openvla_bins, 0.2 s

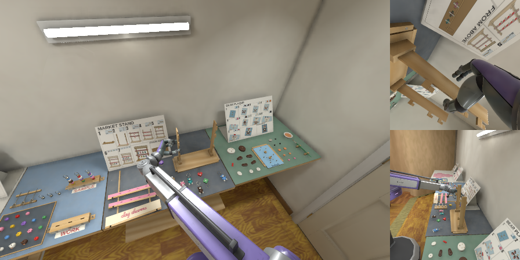R -111 97 942, 94 -21 26, -34 -60 72, 58, tips 15 10 122, 24 83 123, 6 83 123, -9 31 77, -18 32 69. Base. Camera 877, 0 -74 -67

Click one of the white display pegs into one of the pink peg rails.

125 129 127 128 128 128 155 128 128 128 128 128 128 128 128 128 128 128 128 128 129 129 128 128 128
